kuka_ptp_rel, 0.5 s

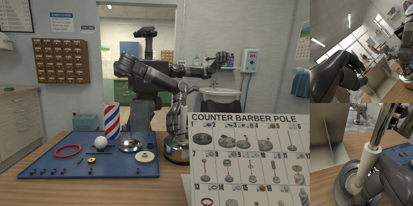R joints 98 12 -117 85 -123 85 -21, 586 -87 128, 42 13 -90, 34 -94 2, 96, tips 15 -15 121, 22 109 122, 4 108 124, -13 106 122, -27 101 104. L joints 48 84 -23 113 134 -39 -41, 442 269 426, 48 -51 -71, -39 60 -69, 16, tips 15 -31 124, 21 -62 125, 4 -62 126, -12 -62 122, -28 -65 109. Torso joints 313. Base. Camera 1103 -502 397, -87 45 -22, 45 89 2

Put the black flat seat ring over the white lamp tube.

R: PTP_REL {A1 -1.87, A2 0.08, A3 -1.20, A4 1.25, A5 -1.76, A6 -0.30, A7 2.65}
R: GRIP(95.1)
R: SET_thumb({thumb_x 0.6, thumb_y -6.2, thumb_z -1.8})
R: SET_index({index_x 0.3, index_y 4.9, index_z -1.5})
R: SET_middle({middle_x 0.2, middle_y 1.6, middle_z -0.6})
